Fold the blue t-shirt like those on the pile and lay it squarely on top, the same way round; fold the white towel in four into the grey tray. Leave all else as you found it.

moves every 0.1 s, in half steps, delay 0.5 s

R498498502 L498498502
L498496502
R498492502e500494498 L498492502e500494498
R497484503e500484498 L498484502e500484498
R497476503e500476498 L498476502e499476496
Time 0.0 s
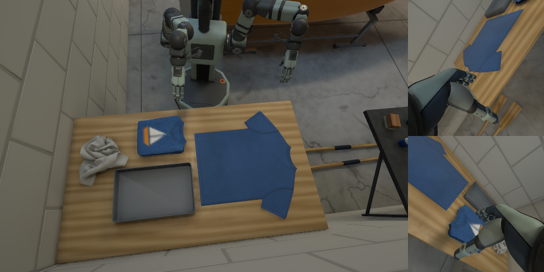C570 R482690373500600500493500400081t513490603i518589604m503589605r489590602e469674462 L606701409501600500507500600080t513510603i518411604m503411605r489410602e563665474

R498470502e500472498 L498468502e500470498
R498464502e500466498 L498462502e500464498
R498456502e501462496 L498456502e502460498
R497450503e503462493 L498450502e504458499
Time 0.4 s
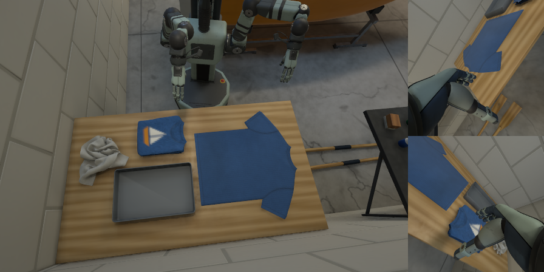C570 R482688373500600500493500400081t513490603i518589604m503589605r489590602e470674462 L606700409501600500507500600080t513510603i518411604m503411605r489410602e564664474

R497448503e505462493 L498446502e507458503
R498452502e503462495 L497450503e504458501
R498456502e501460496 L497454503e500458498
R498456502e501460496 L498454500e500458498
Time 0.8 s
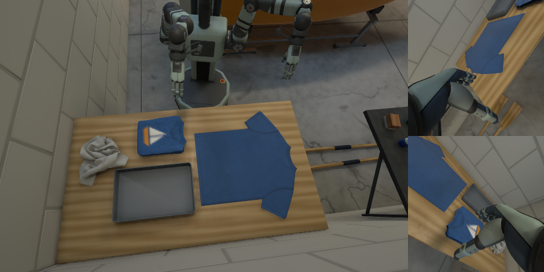C570 R482682373500600500493500400081t513490603i518589604m503589605r489590602e470667462 L606693409501600500507500600080t513510603i518411604m503411605r489410602e564658474

R498454502e502458498 L498454500e502458498
R498456502e502460498 L498456502e500458500
R498460502e500460498 L498460502e498458498
R497458503e500458498 L497456503e500458498
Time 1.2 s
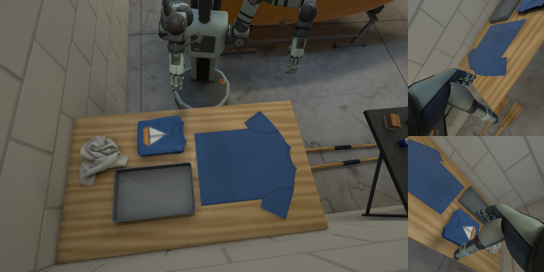C570 R482671373500600500493500400081t513490603i518589604m503589605r489590602e470659461 L606683409501600500506500600080t513510603i518411604m503411605r489410602e565649475

R497454503e502460498 L497454503e502458498
R497454505e501460496 L498454502e502458498
R499460504e500458498 L498458502e499458496
R498458502e500458498 L498456502e500458498
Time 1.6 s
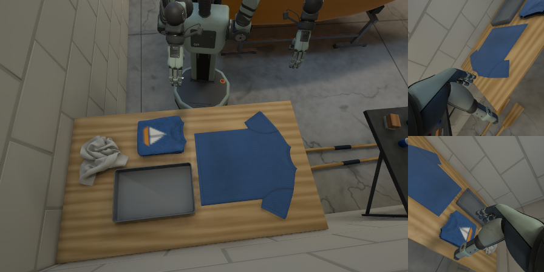C570 R482662373500600500493500400081t513490603i518589604m503589605r489590602e470650461 L606673409501600500506500600080t513510603i518411604m503411605r489410602e565640475

R498456502e500460498 L497456503e500458498
R497458503e500460498 L498456502e500458498
R497456503e501460496 L498456502e502458498
R498456502e501460496 L498456502e502458498
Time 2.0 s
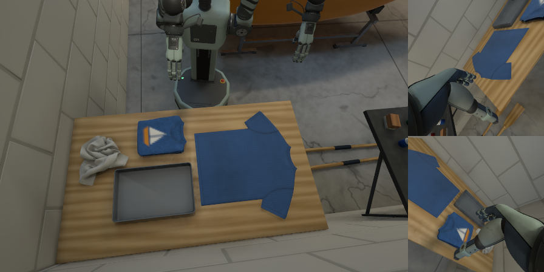C570 R482652373500600500493500400081t513490603i518589604m503589605r489590602e470641461 L606664409501600500506500600080t513510603i518411604m503411605r489410602e565631475

R498456502e501460496 L497454503e502458498
R498458502e500458498 L497456503e500458498
R497456503e500460498 L498456502e500458498
R497458505e500460498 L498458502e500458498
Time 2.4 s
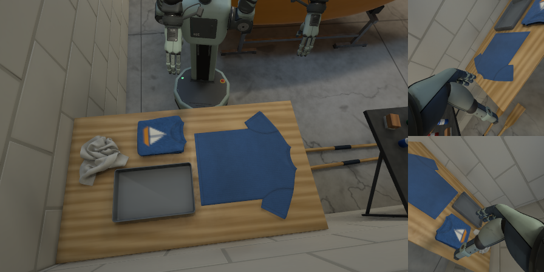C570 R482645373500600500493500400081t513490603i518589604m503589605r489590602e470631461 L606656409501600500506500600080t513510603i518411604m503411605r489410602e564622475

R497458505e501460496 L498456502e502458498
R498456502e501460496 L497456503e500458498
R498456502e501460496 L497456503e500458498
R497458503e500458498 L498456502e499458496
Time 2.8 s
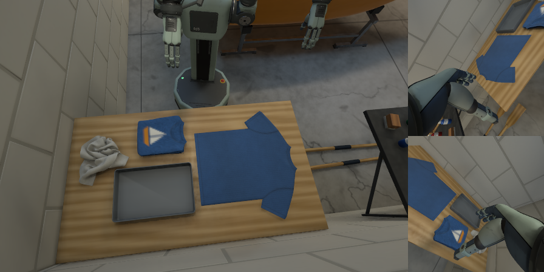C570 R482634373500600500493500400081t513490603i518589604m503589605r489590602e470622461 L606646409501600500506500600080t513510603i518411604m503411605r489410602e564612475

R497456503e500458498 L498454502e502458498
R497456505e500460498 L498456502e502458498
R499458504e502460498 L497456503e500458498
R498458502e499460496 L497456503e499458496
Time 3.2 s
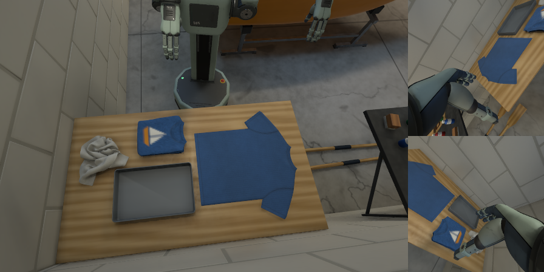C570 R482625373500600500493500400081t513490603i518589604m503589605r489590602e470613461 L606637409501600500507500600080t513510603i518411604m503411605r489410602e564603475

R497456503e499460496 L497456503e500458498
R497456503e499460496 L498456502e502458498
R497460503e500458498 L499460504e499458496
R497466505e496456501 L499466504e494458493
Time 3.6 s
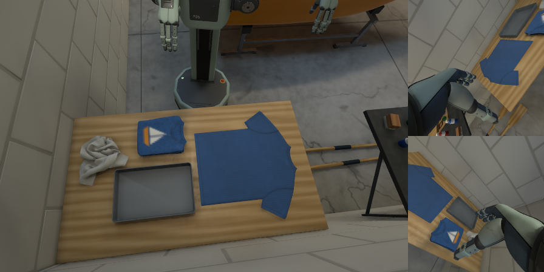C570 R482616373500600500493500400081t513490603i518589604m503589605r489590602e470604461 L606628409501600500507500600080t513510603i518411604m503411605r489410602e565594475

R497474505e497462503 L497472503e492464494
R497482503e498476500 L497480503e497478495
R498488502e501492496 L497488503e502490498
R498494502
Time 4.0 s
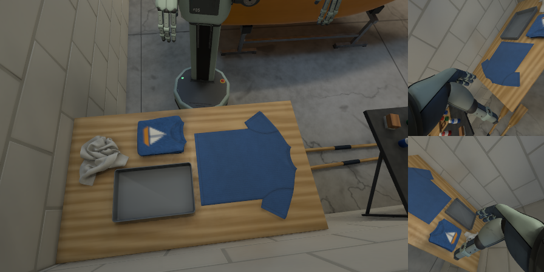C570 R482607373500600500493500400081t513490603i518589604m503589605r489590602e470595461 L606619409501600500507500600080t513510603i518411604m503411605r489410602e564585475

hold
hold
hold
hold
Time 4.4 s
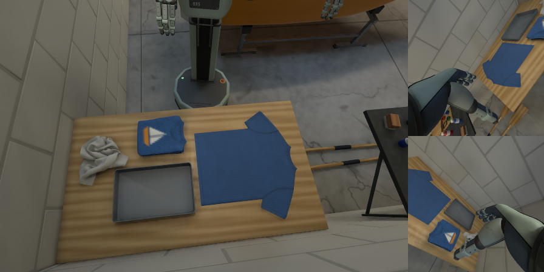C570 R482602373500600500493500400081t513490603i518589604m503589605r489590602e469587462 L606614409501600500506500600080t513510603i518411604m503411605r489410602e563578474

B504501501
B511504504
B520508508
B529512512
B538516515
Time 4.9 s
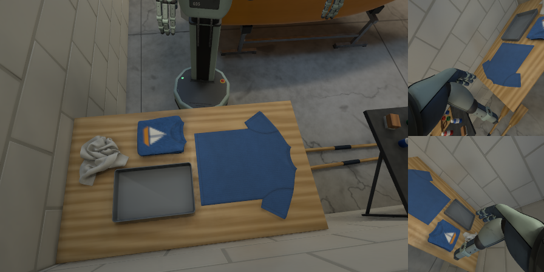C570 R483602373500600500493500400081t513490603i518589604m503589605r489590602e469586462 L606614409501600500507500600080t513510603i518411604m503411605r489410602e563577474

B544519517
B549520519
B552521521
B554522522
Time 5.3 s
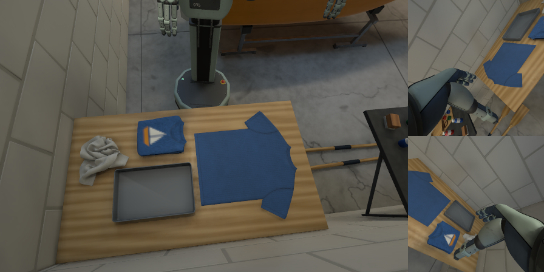C570 R484602370501600500494500400081t513490603i518589604m503589605r489590602e471587456 L607613407501600499505501600080t513510603i518411604m503411605r489410602e565577470

B554523521
B552522520
B548520519
B544518518
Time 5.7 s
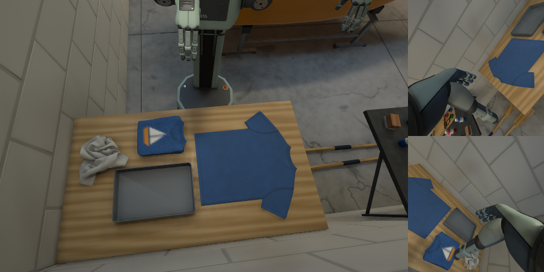C570 R499602348500600500499500400081t513490603i518589604m503589605r489590602e481587436 L620614392501600500500500600080t513510603i518411604m503411605r489410602e573577454

B538516515
B531512512
B522508509
B513505505
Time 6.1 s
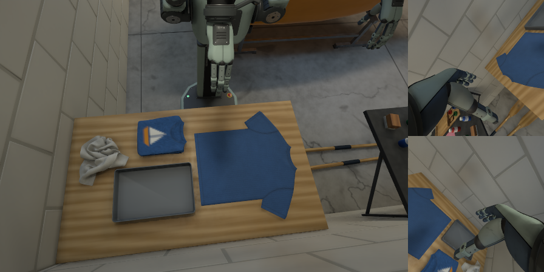C570 R517602325500600501505501400081t513490603i518589604m503589605r489590602e493586411 L635614375501600500494500600080t513510603i518411604m503411605r489410602e585577436

hold
L495496507
hold
hold
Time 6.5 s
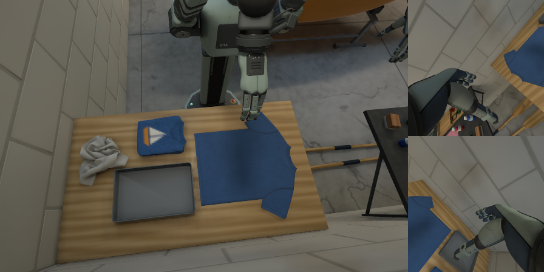C570 R532602308500600501510501400081t513490603i518589604m503589605r489590602e504586394 L647614364500600500490500599080t513510603i518411604m503411605r489410602e594577422

hold
hold
hold
hold
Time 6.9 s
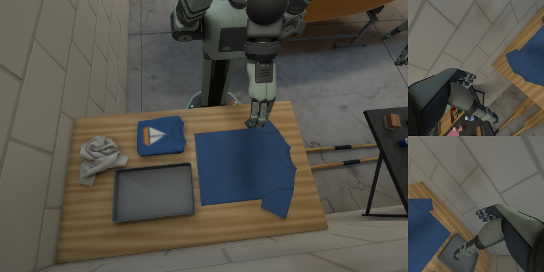C570 R534602305500600500510500401081t513490603i518589604m503589605r489590602e506586391 L649614363501600500489500599080t513510603i518411604m503411605r489410602e596577420

hold
hold
hold
L497502497
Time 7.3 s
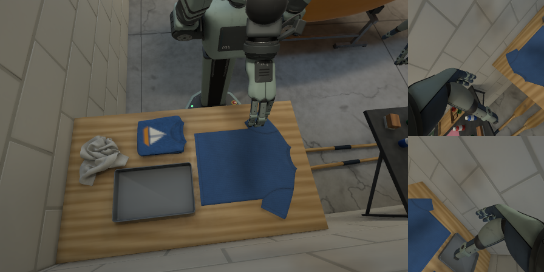C570 R535602305500600501510501401081t513490603i518589604m503589605r489590602e506587390 L650614362501600500489500599080t513510603i518411604m503411605r489410602e596577419

L498508490500500502500
L497518480501500504500
L495532468502498508500e511504483
L492546457502496510500e514506480
